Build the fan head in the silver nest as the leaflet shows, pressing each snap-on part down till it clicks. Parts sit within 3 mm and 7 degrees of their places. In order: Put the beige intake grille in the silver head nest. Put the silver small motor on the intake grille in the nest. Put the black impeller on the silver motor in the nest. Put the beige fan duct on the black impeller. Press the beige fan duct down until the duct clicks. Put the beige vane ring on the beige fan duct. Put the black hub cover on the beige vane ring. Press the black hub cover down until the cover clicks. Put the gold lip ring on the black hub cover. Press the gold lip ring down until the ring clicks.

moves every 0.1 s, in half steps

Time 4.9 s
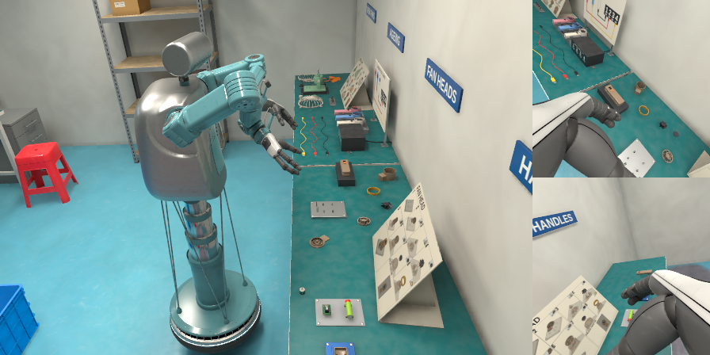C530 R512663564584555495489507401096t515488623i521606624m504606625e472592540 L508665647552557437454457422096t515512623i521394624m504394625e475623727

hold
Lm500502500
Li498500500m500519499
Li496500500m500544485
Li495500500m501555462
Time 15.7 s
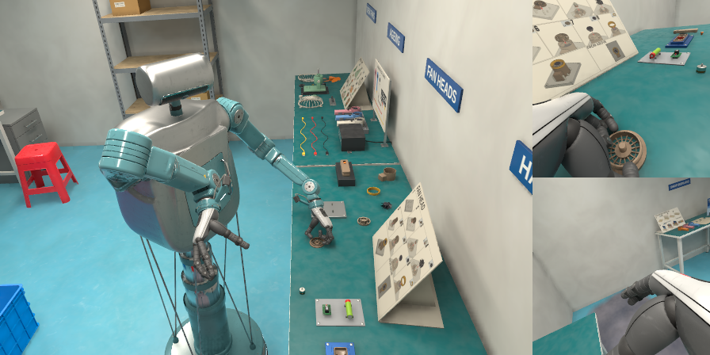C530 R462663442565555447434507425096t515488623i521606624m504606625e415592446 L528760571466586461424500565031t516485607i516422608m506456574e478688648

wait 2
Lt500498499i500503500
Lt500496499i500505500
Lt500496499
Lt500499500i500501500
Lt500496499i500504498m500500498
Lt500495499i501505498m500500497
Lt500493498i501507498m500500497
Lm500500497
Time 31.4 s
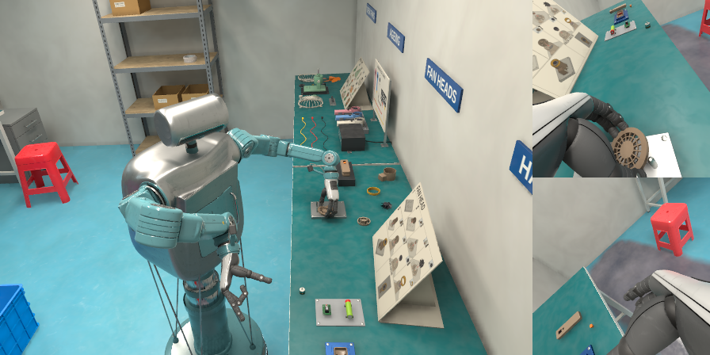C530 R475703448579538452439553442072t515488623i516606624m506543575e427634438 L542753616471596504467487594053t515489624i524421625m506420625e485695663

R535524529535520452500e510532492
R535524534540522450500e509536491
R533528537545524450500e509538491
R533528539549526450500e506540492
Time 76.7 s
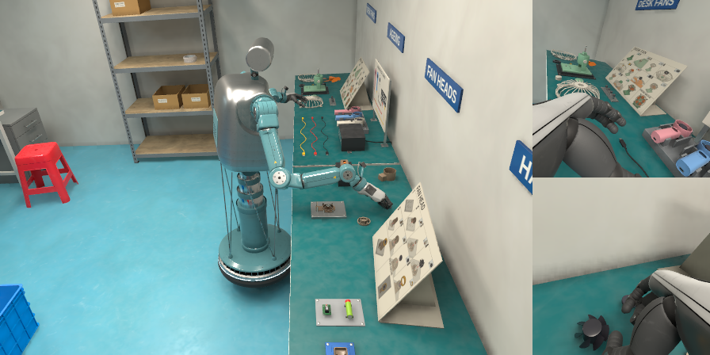C530 R605753621543584531559500419017t517525607i517569607m506543574e497721633 L541724872584550479476500403075t515498625i524409625m506409625e424712842

R531514534
R526514525
R518516517
R512516512
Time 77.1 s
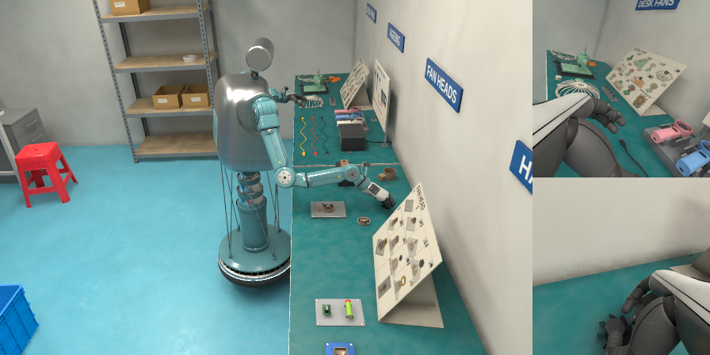C530 R611757627543585531559500419017t517525607i517569607m506543574e502723637 L541724872584550479476500403075t515498625i524409625m506409625e424712842

R506516507
R505514504
R504510502
hold
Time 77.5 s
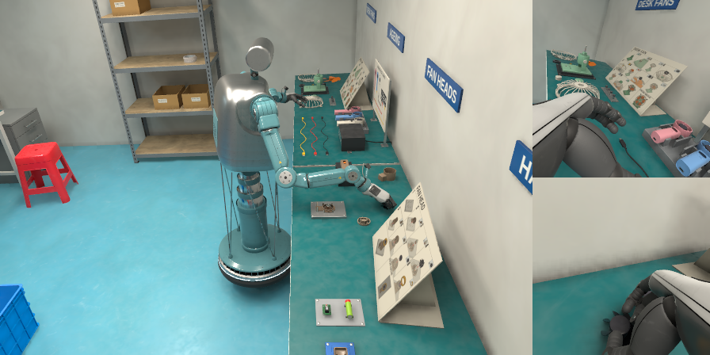C530 R612759628544584531559499419016t517525607i518569606m506543574e503723638 L541724872584550479476500403075t515498625i524409625m506409625e424712842

hold
Rt501503500i500499502
R499504502t501505500i500497502
Ri500496501
Rt500499500i500496501
Ri500496500
Ri501496500
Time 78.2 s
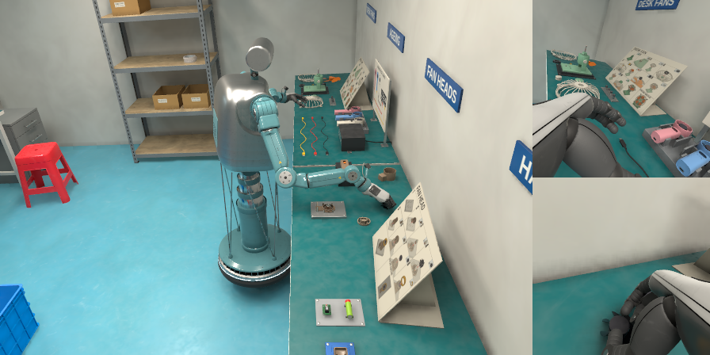C530 R611758628544584531559499419012t517527607i518565607m506543574e503723638 L541724872584550479476500403075t515498625i524409625m506409625e424712842

Ri501495500
Ri500496501
Rt500502499i499500500
Rt500505498i500498499m500500498
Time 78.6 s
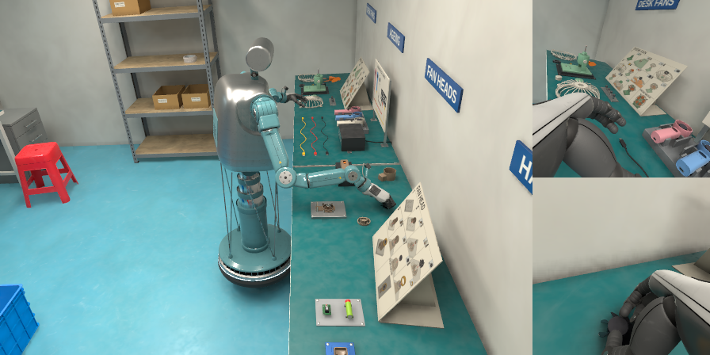C530 R612758628544584531559499419012t517525607i518562608m506543574e503723638 L541724872584550479476500403075t515498625i524409625m506409625e424712842

Rt501507498i501497498m500500497
Rm500500497
Rt500504497m500500497
Rm500500497
Rm500500497
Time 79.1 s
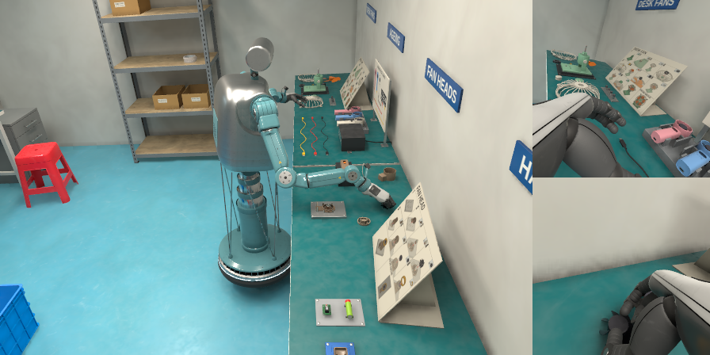C530 R611758628544584531559499419011t518527607i518564607m506543570e503723638 L541724872584550479476500403075t515498625i524409625m506409625e424712842

R500502500
R500492500m500500497
R498476499e500488485
R491454496t499502499i500495498m500500497e493484477
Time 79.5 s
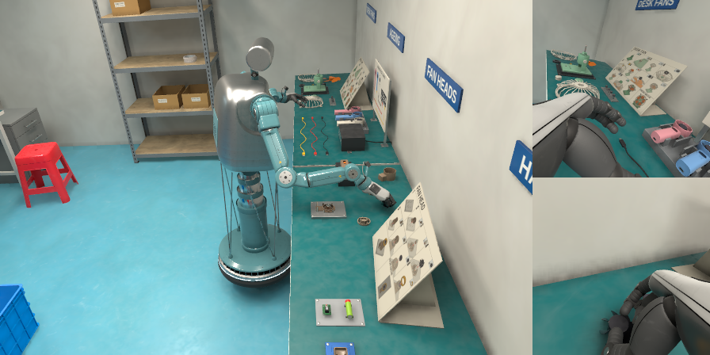C530 R611755628543585531559500419011t518528607i518565608m506543566e503723637 L541724872584550479476500403075t515498625i524409625m506409625e424712842

R477440494502498501500t499500499i500496498m500501498
R452434489502496501500m500501499
R432432486500494500500m500501501
R414440482500492500500i501496498
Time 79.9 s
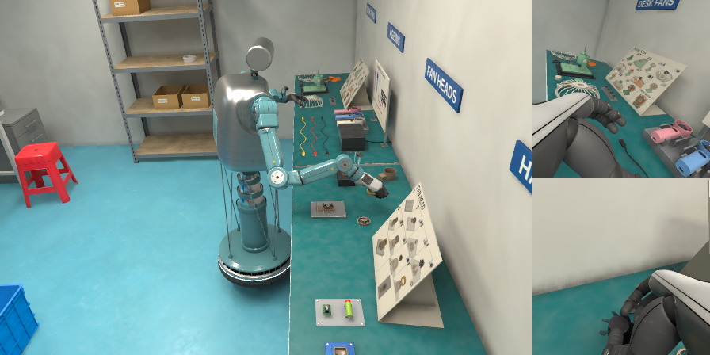C530 R602743626543584532560500420012t517527607i518564608m506544565e495719631 L541724872584550479476500403075t515498625i524409625m506409625e424712841

R405452481500492500500t500502499
R400464478500492500500t500503499i501495498m500500499
R394476477501492503500m500500498
R392488477501492503500t500504498i501494498
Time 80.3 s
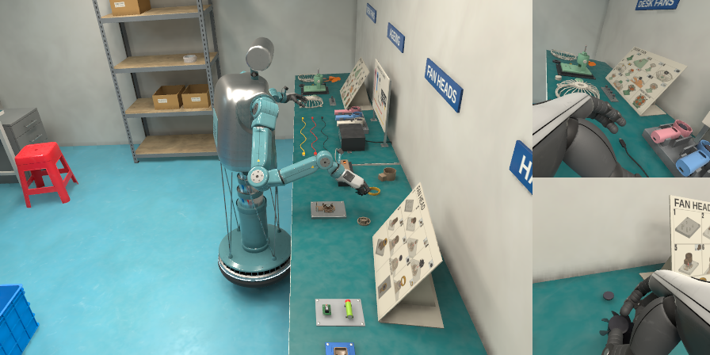C530 R578734621540585535565500424012t517527607i518564607m506545564e475716627 L541724872584550479476500403075t515498625i524409625m506409625e424712841

R392500477500490500500m500500498
R392516477500490500500
R396526478502492501500
R404536480502494501500t501505498i501494498
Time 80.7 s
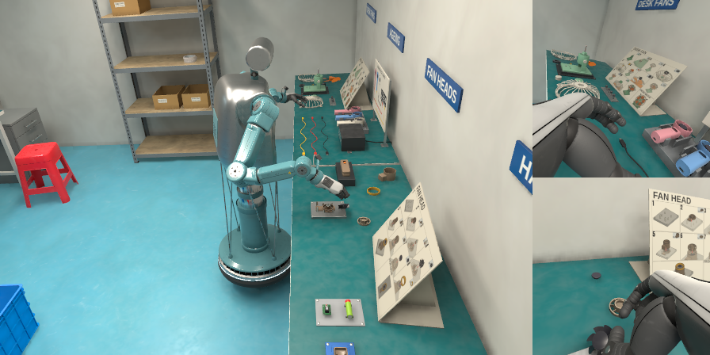C530 R556738617538584538570500429006t517531605i519559606m506545563e453712632 L541724872584550479476500403075t515498625i524409625m506409625e424712841

R416540481500494500500t501504499i500497500
R438534487t500500501i499501502m500499511
R470518493500498500500t500502501i500498502
Rt500503501i500497501
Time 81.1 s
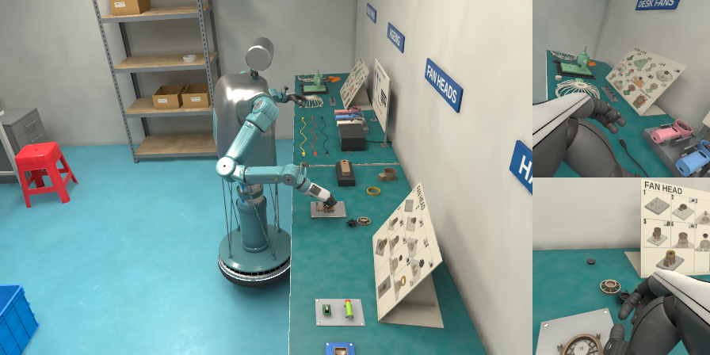C530 R546744614538584538572500430002t518533606i519557608m506543573e441709638 L541724872584550479476500403075t515498625i524409625m506409625e424712841

hold
Rt500504500i501495500
R500500500t500504500
Ri500497500 L502500496500502500500t500496500i500504500m500504500
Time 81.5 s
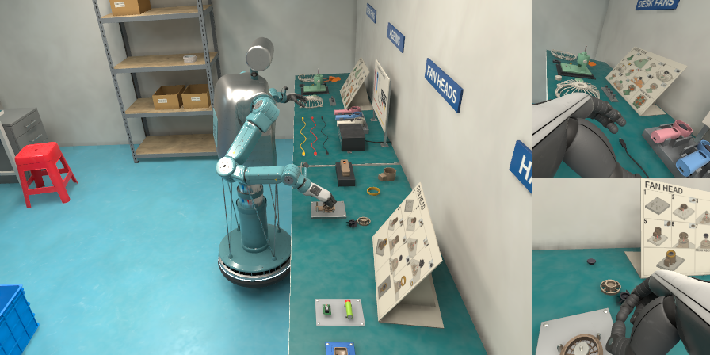C530 R546744614537584538572500430000t518538606i520552608m506543574e442709638 L541724872584550479476500403074t515498625i524409625m506409625e424712841

Rt500503500 L506498487501506503500t500491500i500509500m500505500
Rt500504500 L513494473504514506500t500490500i500505500m500505500
Rt500504500 L521492455507522510500t500496500i500505500m500505500
Rt500501499i500498499 L527490442508530512500t500497500i500503500m500505500
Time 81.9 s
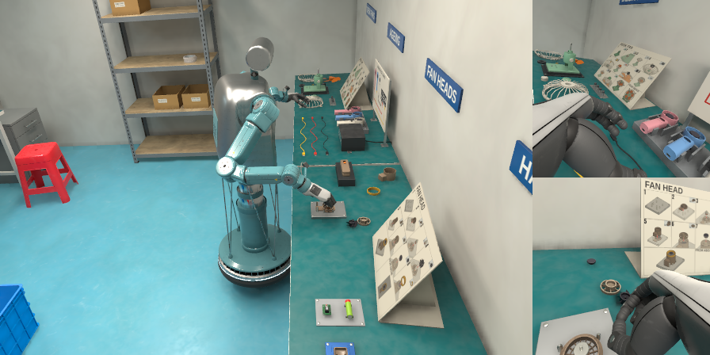C530 R546744614537584538572500430000t518540607i519552608m506544574e442709638 L544723864579555471465502406059t515490625i524416625m506415625e425709845

Rt500501498i501496498m500500498 L530488435509534515500i499502500m500501500
Rm500500497 L530488430508536517500t500501500m500501500e531438563
Rm500500497 L528490429509536515500t500499500i500501500m500501500e538434561
Ri500498499m500500497 L526492430509536515500t500493500i500504500m500505500e543434555
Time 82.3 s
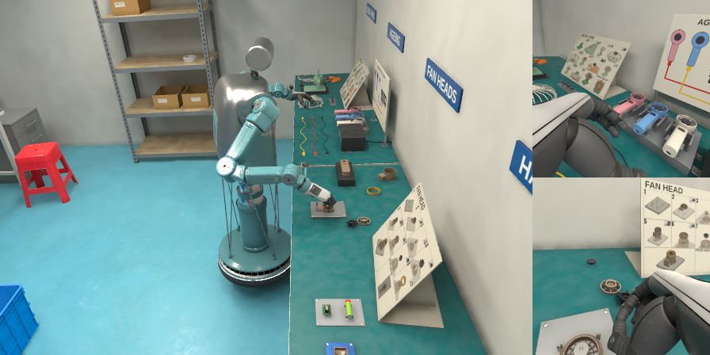C530 R546744614537584538572500430000t517539606i520551608m507544571e442709638 L550721849563565457442502419056t515489625i524418625m506418625e432697857

L524492429509536515500t500500499i501500500m500501500
Rm500500498 L522492429509536513500t500501500i500499500
L519496430513536510500t500502500i500499500m500499500
L518498431515536505500
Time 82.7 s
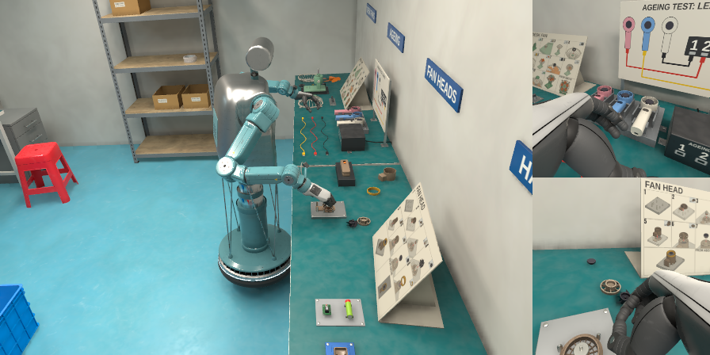C530 R546744614537584538572500430000t517539606i519551608m507544569e442709638 L553721833544574449423502437054t515488624i524419625m506418625e443685866

L517498431516536503500
L517500431518536504500
L515502430518536504500
Ri500499499 L513502429517536506500
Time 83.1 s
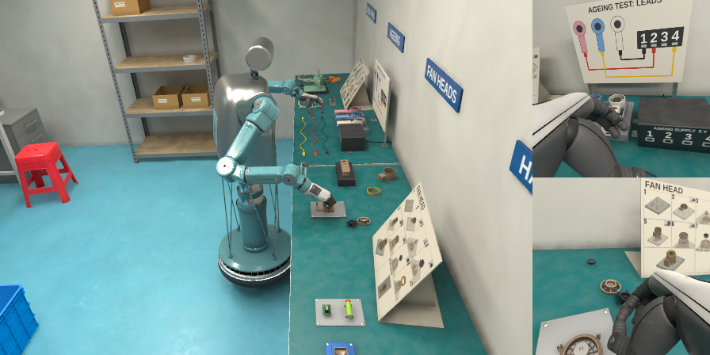C530 R546744614537584538572500430000t517539606i519551608m507544569e442709638 L556721819528582450409507459054t515488624i524419625m506419625e453688867

L509504427517536506500
L507504426516536503500
Rt500501499 L503506427516534503500
L499506425516534503500
